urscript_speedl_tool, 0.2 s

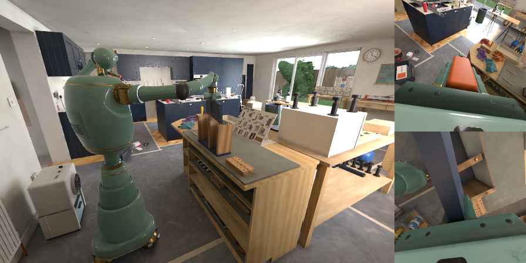R 110 229 1151, 6 100 2, 98 -7 20, 18. L -798 -9 1698, 46 48 75, 85 2 -53, 42. Base. Camera 1431, 0 32 95, 100 1 0

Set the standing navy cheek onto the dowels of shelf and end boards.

speedl(in_tool([0.061, 0.031, -0.002, -0.87, 0.08, -0.08]), a=5) # right
rq_move(254) # right
speedl(in_tool([0.003, -0.001, -0.002, 0.00, 0.00, 0.00]), a=5) # left
rq_move(181) # left
set_base([0.000, 0.000, 0.00])
